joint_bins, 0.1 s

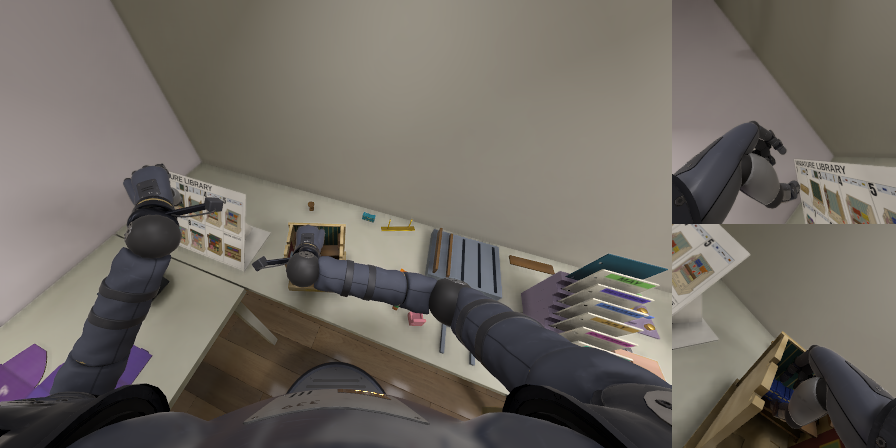R joints 39 5 -78 97 -13 -87 78, 495 89 139, 29 2 -96, 96 3 29, 16, tips 15 25 124, 15 68 126, 7 44 71, -10 41 62, -22 40 56. L joints 2 36 -1 132 -19 -70 49, 529 397 351, 61 35 -71, -61 -35 -71, 28, tips 14 -18 124, 15 -76 126, 6 -44 74, -10 -40 66, -21 -39 60. Torso joints 799. Base. Head 0 52. Camera 125 0 724, 62 0 -79, 0 -100 0

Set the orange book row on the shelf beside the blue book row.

129 127 129 132 129 123 126 42 128 128 128 128 128 128 128 128 128 128 128 128 129 128 129 128 128 128 128 128 128 128 73 128 128 128 128 128 128 128 128 128 128 128 128 128 128 128 128 128 128 128 128 128
